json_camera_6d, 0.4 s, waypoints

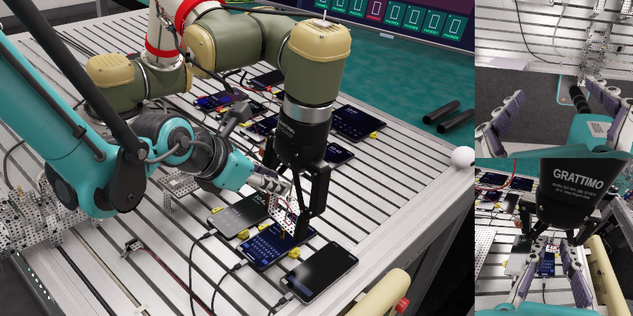R 61 40 763, 62 25 74, 56 52 -64, 26. L -468 -177 800, -8 80 59, 88 33 -34, 116. Camera 662, 7 -80 -59
{"right": {"position": [0.061, 0.040, 0.763], "rotation": [0.548, -0.816, -0.185, 0.560, 0.522, -0.643], "gripper": 0.026}, "left": {"position": [-0.468, -0.177, 0.800], "rotation": [0.473, -0.491, 0.732, 0.878, 0.333, -0.344], "gripper": 0.116}}

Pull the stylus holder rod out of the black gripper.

{"right": {"position": [0.097, 0.053, 0.806], "rotation": [0.439, -0.846, -0.304, 0.560, 0.522, -0.644], "gripper": 0.026}, "left": {"position": [-0.468, -0.177, 0.800], "rotation": [0.473, -0.491, 0.732, 0.878, 0.333, -0.344], "gripper": 0.116}}
